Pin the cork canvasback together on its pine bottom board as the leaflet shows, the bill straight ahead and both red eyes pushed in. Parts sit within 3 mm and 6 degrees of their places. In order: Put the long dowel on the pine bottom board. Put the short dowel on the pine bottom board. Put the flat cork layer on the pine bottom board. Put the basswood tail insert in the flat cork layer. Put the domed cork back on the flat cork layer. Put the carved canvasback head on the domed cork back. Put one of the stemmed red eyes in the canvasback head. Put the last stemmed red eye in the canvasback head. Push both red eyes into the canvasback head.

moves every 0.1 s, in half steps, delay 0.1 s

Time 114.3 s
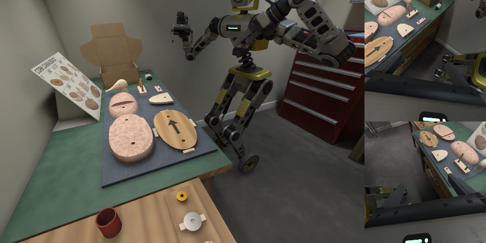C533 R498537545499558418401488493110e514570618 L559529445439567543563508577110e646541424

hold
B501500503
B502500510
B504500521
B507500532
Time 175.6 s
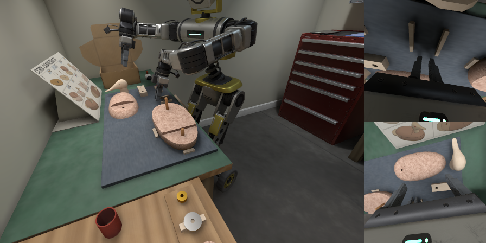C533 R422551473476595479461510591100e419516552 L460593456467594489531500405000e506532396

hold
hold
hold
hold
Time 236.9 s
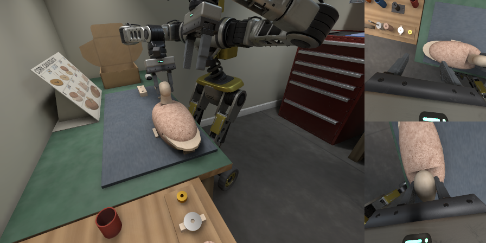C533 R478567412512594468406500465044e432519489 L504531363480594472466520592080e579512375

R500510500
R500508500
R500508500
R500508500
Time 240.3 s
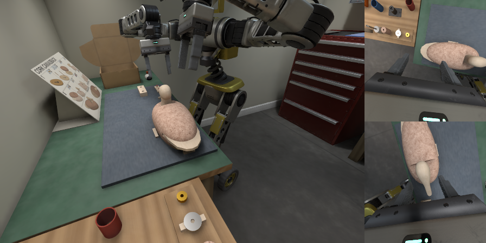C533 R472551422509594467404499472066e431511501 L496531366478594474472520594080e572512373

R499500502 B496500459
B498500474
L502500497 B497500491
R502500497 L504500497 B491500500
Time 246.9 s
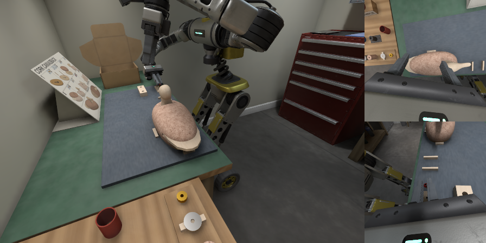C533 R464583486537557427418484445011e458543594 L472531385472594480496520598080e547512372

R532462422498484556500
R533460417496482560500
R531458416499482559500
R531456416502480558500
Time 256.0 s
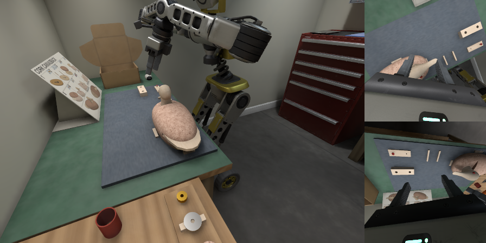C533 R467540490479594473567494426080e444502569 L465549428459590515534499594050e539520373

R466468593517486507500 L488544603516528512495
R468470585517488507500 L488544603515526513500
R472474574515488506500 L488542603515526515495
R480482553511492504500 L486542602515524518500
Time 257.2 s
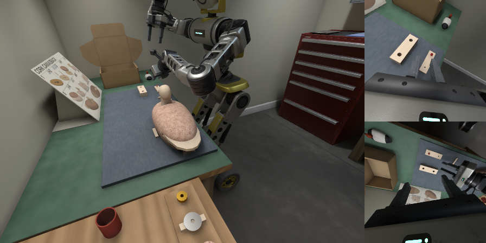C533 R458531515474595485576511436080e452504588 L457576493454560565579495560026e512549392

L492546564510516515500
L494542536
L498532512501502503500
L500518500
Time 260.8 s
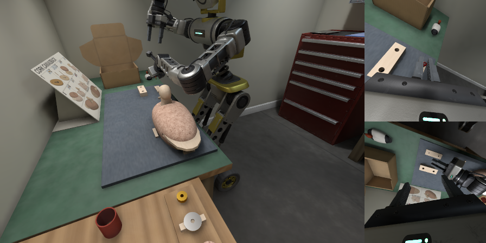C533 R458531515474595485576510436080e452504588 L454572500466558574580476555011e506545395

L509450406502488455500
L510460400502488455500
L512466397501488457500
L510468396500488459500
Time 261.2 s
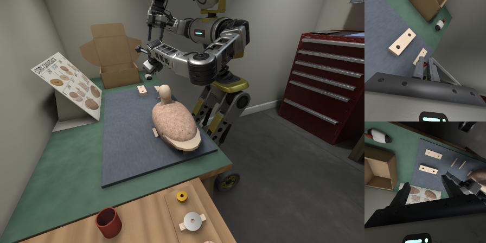C533 R458531515474595485577510436080e452504588 L457563478479565573562452562011e515536384

L510468396498488458500
L510466396498488458500
L511468394496486459500
L510468393493486459500
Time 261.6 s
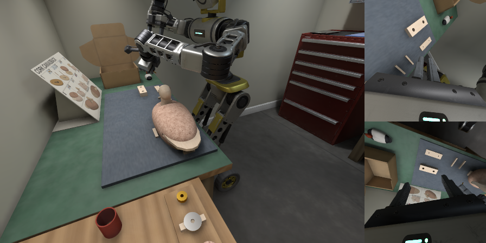C533 R458531515474595485576510436080e452504588 L460555455493570571538436567011e524530379

L510468393491486458500e519462487
L510468393490484460500
L510468393489484459500
L511472394487484458500
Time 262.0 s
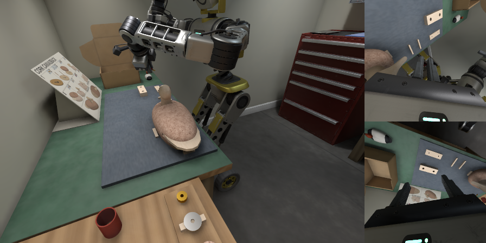C533 R458531515474595485576511436080e452504588 L463547432507575566509433574011e526523377

L511484394487482458500
L510498396485482457500
L509518414486484460500
L507536435486486467500e482490508
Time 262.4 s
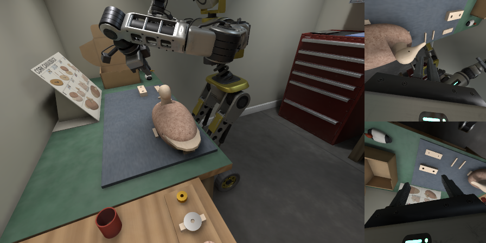C533 R458531515474595485576511436080e452504588 L465546411522576561480442579011e524519378

L506538457488490477500e493488505
L504528477492494486500e491492504
L501516489
hold
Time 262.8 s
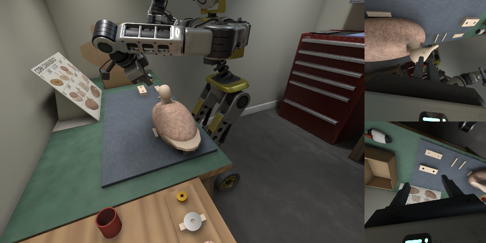C533 R458531515474596485576511436080e452505588 L466552405528576559469449580011e522518379

L501500498498500499500
L500502500
hold
L498508503499502502500
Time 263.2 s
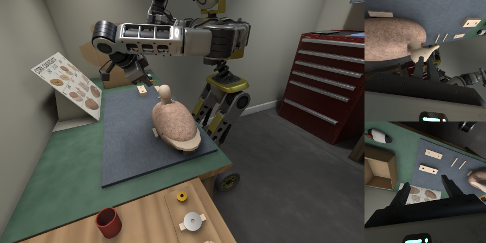C533 R458531515474595485576511436080e452504588 L466553405529576558469450581011e522518379

L497518510
L495532518500504504500
L492542523499506506500
L491546525497508505500
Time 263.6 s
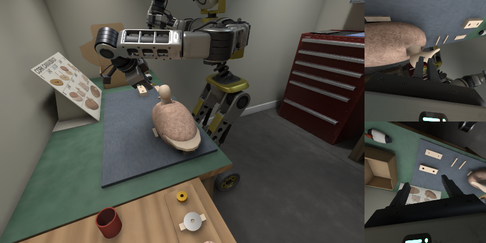C533 R458531515474595485576511436080e452504588 L465559408528577557473450582011e521520379

L493540524497506505500
L502526517498504503500
L511512509
L513504505
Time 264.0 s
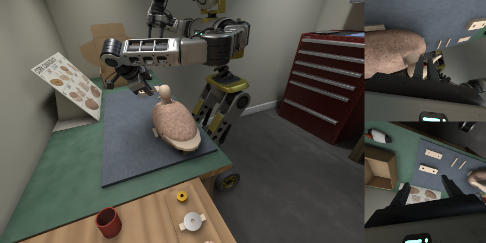C533 R458531515474595485576511436080e452504588 L465565412528579554477451584011e522523379

L511502504
L511500504
L511500504502500501500
L510500506
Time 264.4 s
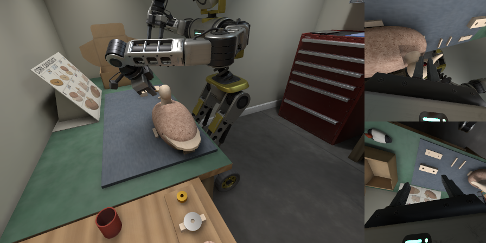C533 R458531515474595485576511436080e452504588 L468565413528579555477450584011e524523378

L510502503
L506502501
hold
hold
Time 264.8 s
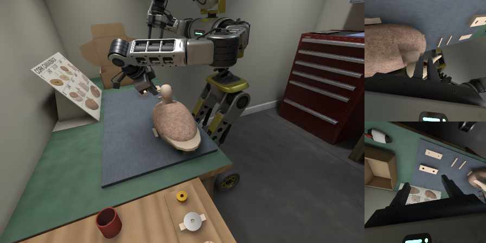C533 R458531515474595485576510436080e452504588 L469565413528579555477450583011e525523377

hold
L500502500
L497502498
L494502499
L492500498
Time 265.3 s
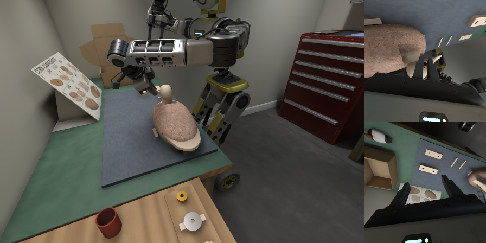C533 R458531515474595485576511436080e452504588 L468565413528579555477450584011e524523378

hold
hold
L500500500
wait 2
L499500502499504497500
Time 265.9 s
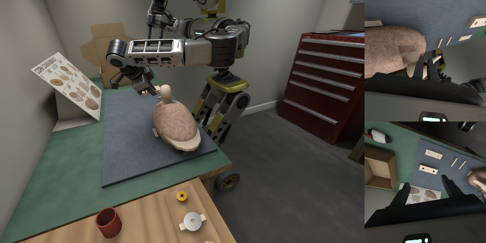C533 R458531515474595485576511436080e452504588 L467565413528579555478450584011e524523378

L501500503499508497500
L500500504501510498500
L500500504502510497500
hold
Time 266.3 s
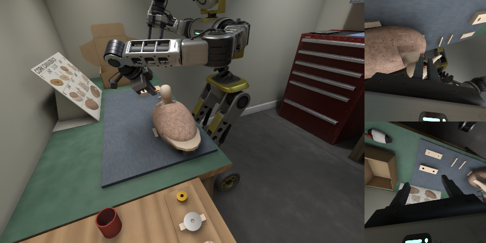C533 R458531515474595485576511436080e452504588 L467565414534578553482450585011e521523380

hold
hold
L503500499
L504500500
L506500501
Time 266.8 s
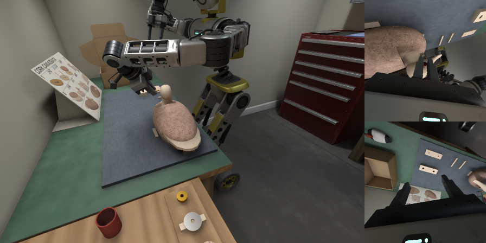C533 R458531515474595485576511436080e452504588 L468565414534578553482450585011e521523380

L505500503
L507500504
L510500503
L509500500
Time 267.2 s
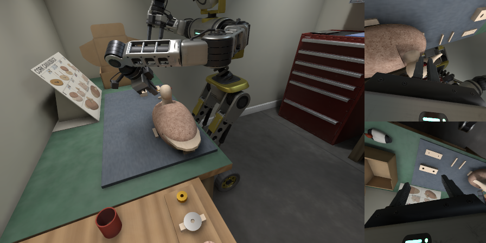C533 R458531515474595485576511436080e452504588 L469565415534578553482450585011e523523379

L504500500
L502500501
hold
hold
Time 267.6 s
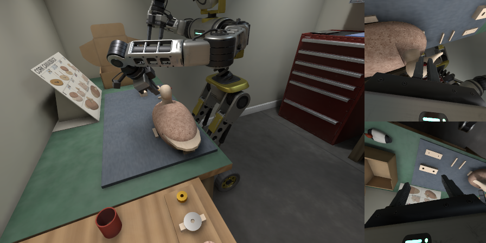C533 R458531515474595485576511436080e452504588 L470565415534578553482450585011e523523378

L500500500498500499513
hold
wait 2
L498498499
L489494496
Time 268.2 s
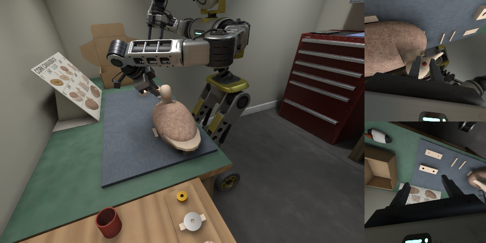C533 R458531515474595485576511436080e452504588 L470565415534578552482451585024e523523379

L478490494500502500540
L475488495498506503540
L480486495496510507540
L490484497494518510531
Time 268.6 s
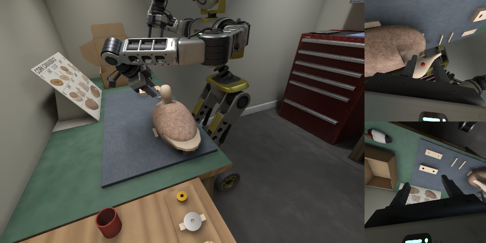C533 R458531515474595485576511436080e452504588 L466563414535579550486451586066e518522381

L503484499491528516500
L510482503487538523500
L513478505485546526500e512460495
L515476506483552527500e511454497
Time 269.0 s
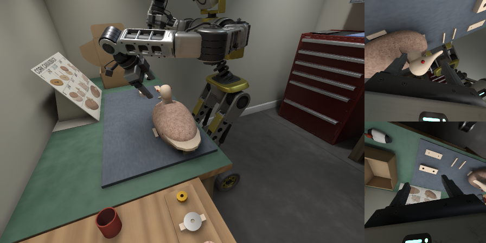C533 R458531515474595485577511436080e452504588 L466559414533587535514458590088e519516381

L516476504481554526500e513458498
L517480507481556521500e511458501
L518480508479556518500e506454506
L521486512478558515500e506460506
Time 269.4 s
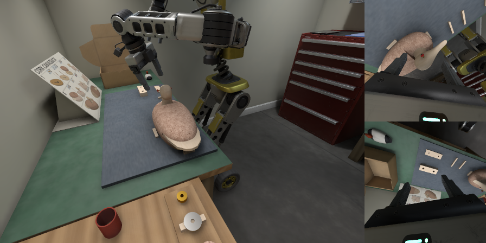C533 R458531515474596485576511436080e452504588 L470554415526596508556478579088e521506381

L521492512478558511500e502466508
L522500510476556505500e498464512
L519504511477552503500e495468513
L516506509480544503500e495480509
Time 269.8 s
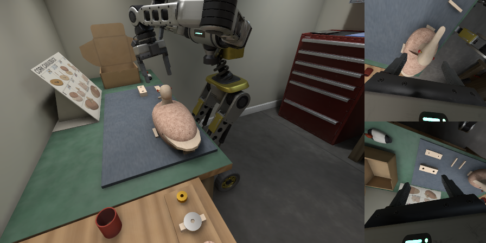C533 R458531515474595485576511436080e452504588 L475553418517597481587495550088e522499383

L512508507483534502500e495482509
L507506504488522500500e497482510
L503502502494512499500e501482507
L503502502498506499500
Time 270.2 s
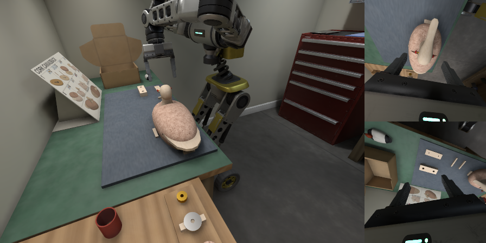C533 R458531515474596485576510436080e452504588 L477555419510594467596500529088e521495385

hold
hold
hold
L499506497
L501514494
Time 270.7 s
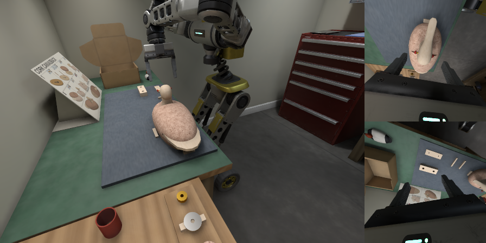C533 R458531515474595485576511436080e452504588 L477555419509594467596500527088e521495385

L503526490
L502536488
L503540486
L504538484
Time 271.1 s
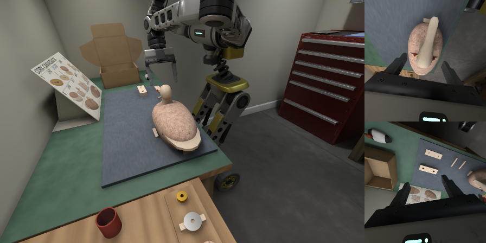C533 R458531515474595485576511436080e452504588 L478561417510594467596500527088e522499383

L503528490
L501518494
hold
L501502498
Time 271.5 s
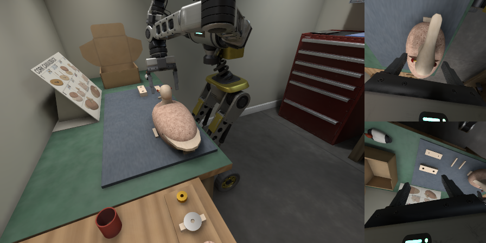C533 R458531515474595485576511436080e452504588 L478567415510594467596500527088e522501382

L500500500500500500495
hold
L500500500500500500495
hold
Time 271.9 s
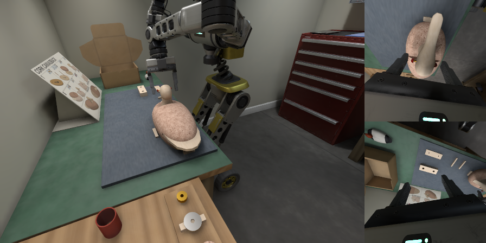C533 R458531515474595485576511436080e452504588 L478567415510594467596500527078e522501382

L500500500500500500495
hold
L500500500500500500495
hold
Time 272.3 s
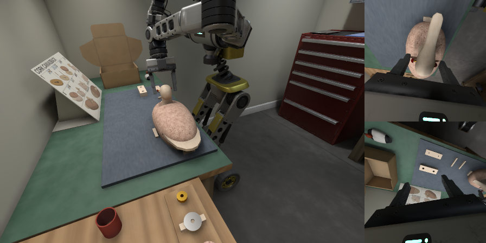C533 R458531515474595485576511436080e452504588 L478567415510594467596500527068e522501382

L500500500500500500495
hold
L500500500500500500495
hold
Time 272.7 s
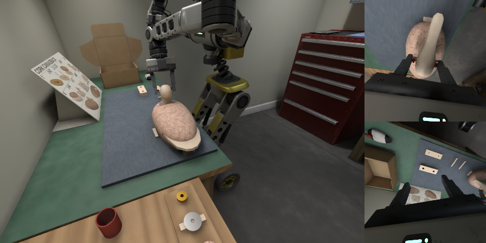C533 R458531515474595485576511436080e452504588 L478567415510594467596500527058e522501382

L500500500500500500495
hold
L500500500500500500497
hold
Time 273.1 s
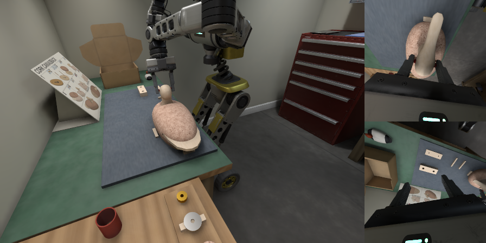C533 R458531515474595485576511436080e452504588 L478567415510594467596500527054e522501382

hold
L499502502500496500500
L497502501500492500500
L496502500500490500500
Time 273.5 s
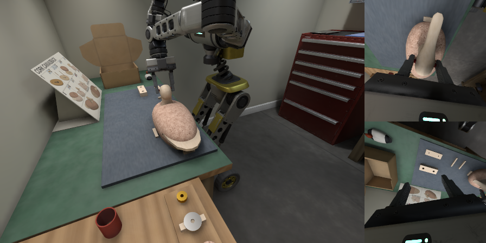C533 R458531515474595485576511436080e452504588 L478567415510594467596500529053e522501382

L494502499500490500500
hold
L498502499502498501500
hold
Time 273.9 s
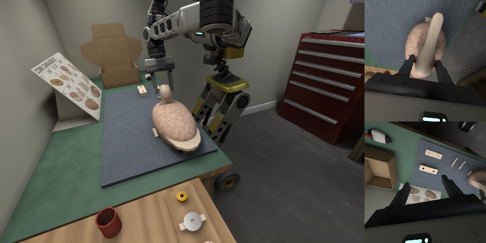C533 R458531515474595485576511436080e452504588 L478566415512594467594500534053e521501382

hold
hold
L498502499500500500527
hold
hold
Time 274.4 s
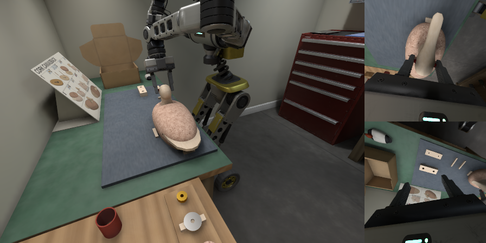C533 R458531515474595485576511436080e452504588 L477567415512594468594500535072e521501382

hold
L499494502
L499484506
L496466511
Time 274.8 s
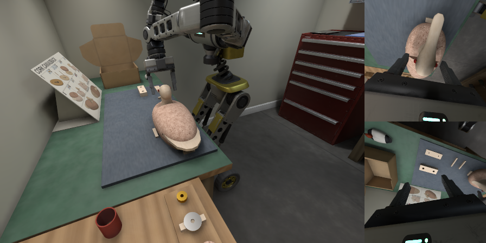C533 R458531515474595485576511436080e452504588 L477566415512594468594500535080e521501383

L495448518
L499430522e497460517
L511416522e510442519
L521412516e525430521
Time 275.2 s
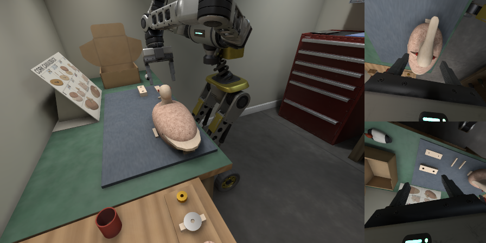C533 R458531515474595485576511436080e452504588 L477553419512594468594500535080e521492386

L526422510e535434520
L526440507e531454515
L518462505e519472511
L508480502e510484506
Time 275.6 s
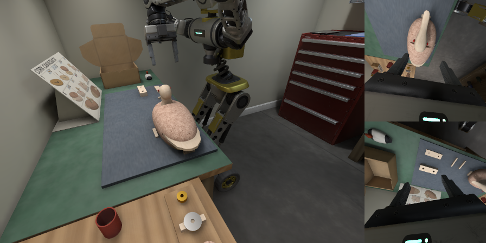C533 R458531515474595485576511436080e452504588 L482537422512594468594500535080e528481389

hold
L500498500
L500500500
hold
